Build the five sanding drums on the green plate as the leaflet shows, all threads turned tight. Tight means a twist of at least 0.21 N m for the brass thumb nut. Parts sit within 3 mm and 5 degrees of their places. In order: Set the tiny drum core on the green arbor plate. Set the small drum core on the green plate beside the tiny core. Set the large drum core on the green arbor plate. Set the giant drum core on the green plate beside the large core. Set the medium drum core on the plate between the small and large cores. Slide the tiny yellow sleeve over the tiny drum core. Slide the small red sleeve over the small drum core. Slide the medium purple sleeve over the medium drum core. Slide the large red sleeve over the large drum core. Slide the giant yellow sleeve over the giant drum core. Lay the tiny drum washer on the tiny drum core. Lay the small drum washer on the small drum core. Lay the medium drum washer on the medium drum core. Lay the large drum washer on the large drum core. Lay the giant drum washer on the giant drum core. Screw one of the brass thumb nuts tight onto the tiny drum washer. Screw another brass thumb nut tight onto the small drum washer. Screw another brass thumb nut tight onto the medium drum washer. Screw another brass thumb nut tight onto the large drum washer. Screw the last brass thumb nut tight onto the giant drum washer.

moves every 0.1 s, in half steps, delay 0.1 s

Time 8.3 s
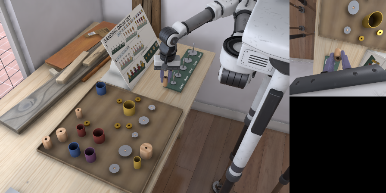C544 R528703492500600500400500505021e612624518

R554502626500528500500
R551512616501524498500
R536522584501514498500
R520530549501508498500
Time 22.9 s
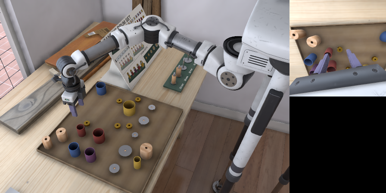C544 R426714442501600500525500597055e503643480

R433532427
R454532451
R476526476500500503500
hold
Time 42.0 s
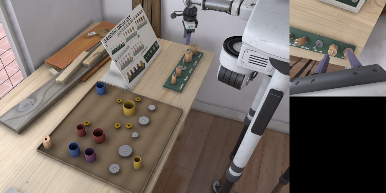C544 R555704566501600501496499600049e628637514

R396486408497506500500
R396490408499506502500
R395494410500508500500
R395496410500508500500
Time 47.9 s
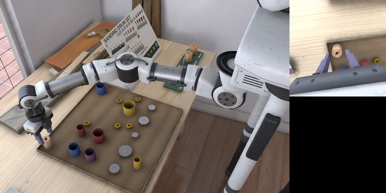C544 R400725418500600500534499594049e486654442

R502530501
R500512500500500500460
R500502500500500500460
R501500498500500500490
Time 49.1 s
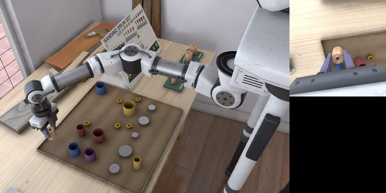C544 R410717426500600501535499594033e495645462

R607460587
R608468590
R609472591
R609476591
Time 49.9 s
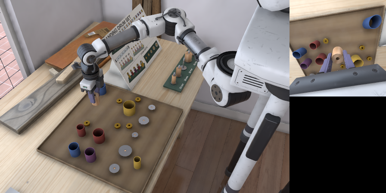C544 R454705462500600501535499594033e539632497

R609486591
R609488591
R609490591
R609492591
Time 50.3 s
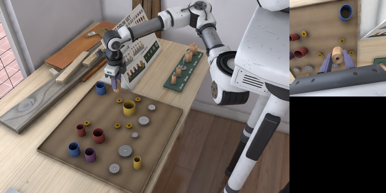C544 R476702481500600500534499594033e565629502

R609492591
R609494591
R609496591
R609496591e609510478
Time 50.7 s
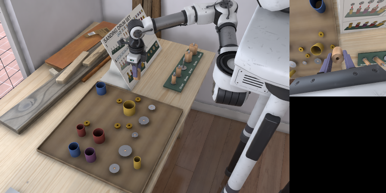C544 R498701499501600500534500594033e590628500

R609498591
R609500591
R609502591
R609504591
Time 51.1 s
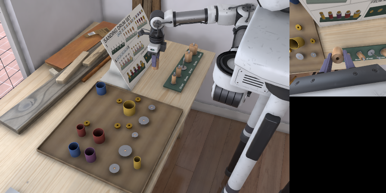C544 R518701515501600500534500594033e605630496

R608506590
R608510590
R604514587
R597520581
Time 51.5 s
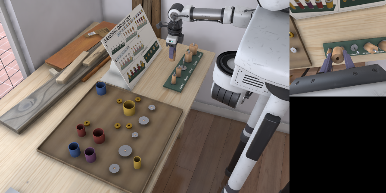C544 R543702536501600500535500594033e620633489

R570526560
R543530536
R518520516
R505508504
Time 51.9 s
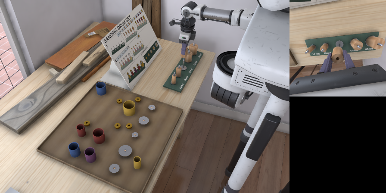C544 R556708546501600500534500594033e623637488

hold
hold
R500504500
R502512501
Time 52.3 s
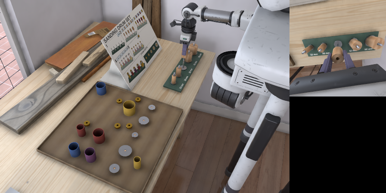C544 R556708547501600500535500594033e623637488

R502516501
R499520502
R499532502
R500546500
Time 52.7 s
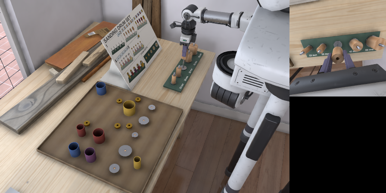C544 R556711547501600500535500594033e623638488

R500558500
R498562499
R500556500
R500540500
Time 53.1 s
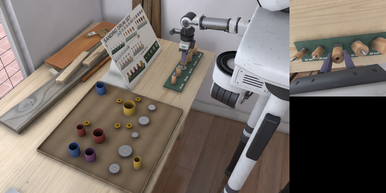C544 R556722547501600500535500594033e622644490

R498522499
hold
hold
R500500500500498500514
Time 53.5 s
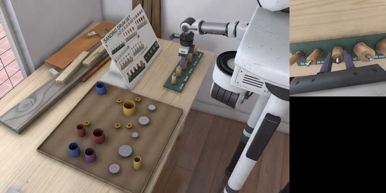C544 R556727547501600500535500594033e622646490

hold
hold
hold
hold
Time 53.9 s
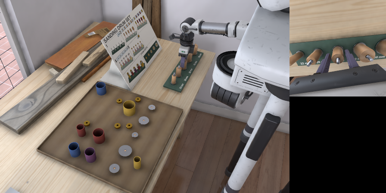C544 R556727547501600500534500594047e622646490

R500500500
R500496500
R500472500
R498444496
R488414483
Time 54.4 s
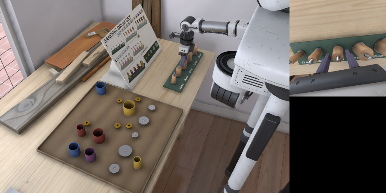C544 R556723547501600500534499594047e622645490

R474404462500500500495
R452418429e503456490
R434448400
R425472382500498500500
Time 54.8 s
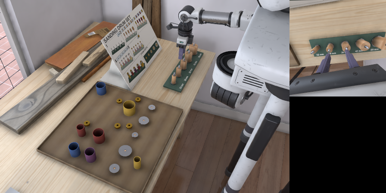C544 R549707537501600501534499594042e623636488

R424484379
R427494376499498502500
R428498375497498500500
R432502373497498500500
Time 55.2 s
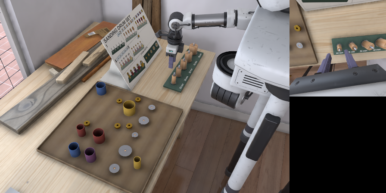C544 R532704509501600501532499595042e619630489

R433506371499498502500
R438508372499496502500
R441510372
R443512369e413500536
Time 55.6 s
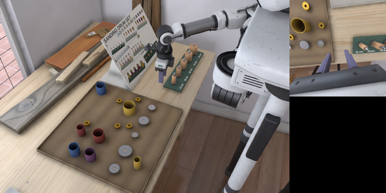C544 R519705483501600501530499595042e607627495

R447514367500498500500
R449516368
R451516368499496502500
R455518366
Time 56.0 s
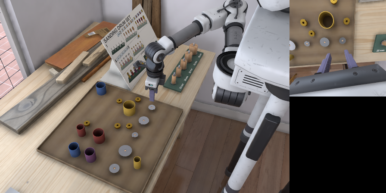C544 R510708460500600502529498596042e590627500

R460520367497498500500
R461520365498498499500
R464522365
R467524364500498500500e328526459
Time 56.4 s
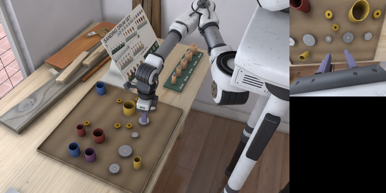C544 R502712432501600501527499596042e559627501

R468526366
R473528369499498502500
R477530377
R483528405
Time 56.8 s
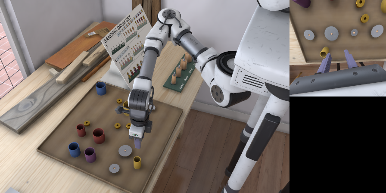C544 R495717405500600501526499596042e524633490

R491522437
R495514471
hold
R500500500
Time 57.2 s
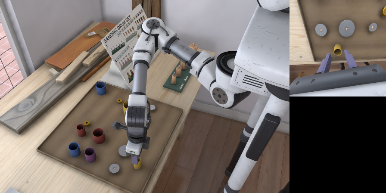C544 R493721394500600501526499596042e509637478

hold
hold
hold
R499518502
R499536502
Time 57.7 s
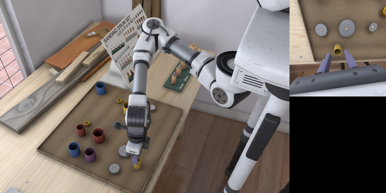C544 R494721394500600501526499597042e509637479

R500544500
R500538500500500500491
R500524500
R500510500500500500482
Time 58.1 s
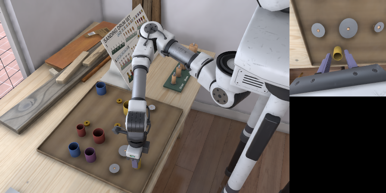C544 R493730394500600501526499597042e508642478

R500502500
hold
hold
R499496502
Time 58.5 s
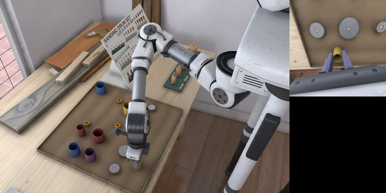C544 R493730394500600501526499597027e508642478

R499476507
R501454521
R507442559
R512442598
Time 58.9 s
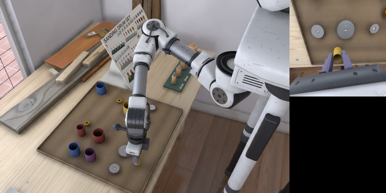C544 R494722399500600501526499597027e514636483

R516450625
R520460633
R525468634
R527474633
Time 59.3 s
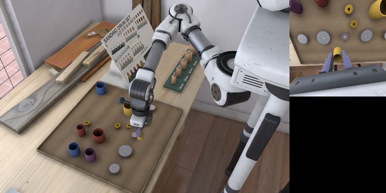C544 R497714422500600500526500597027e536630495

R533478636e663490529
R539480635
R543482633
R546484633
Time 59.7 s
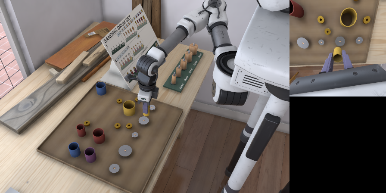C544 R506709453500600500526500597027e577626502

R551486632
R555486630
R561488627
R565490625
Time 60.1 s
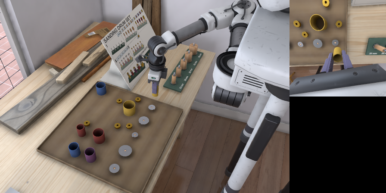C544 R517706479500600500526500596027e603626496

R570494624
R573496624
R574500617
R572504605
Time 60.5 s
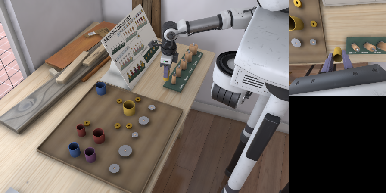C544 R530705501500600500526500596027e616628490

R556512577
R536518548
R514514521
R504506508
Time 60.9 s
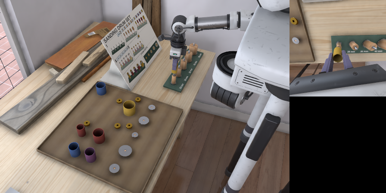C544 R540708515500600500526500597027e623631486

hold
hold
R498518499
R498536499
